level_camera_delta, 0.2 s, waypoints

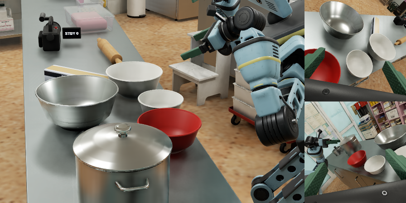R 223 425 2010, -49 7 -87, -81 32 49, 110. L 129 472 1502, -74 51 44, 38 -23 90, 110. Camera 797, 1 40 92, 100 -1 0

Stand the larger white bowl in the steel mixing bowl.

R500500500 L471508513510502493500
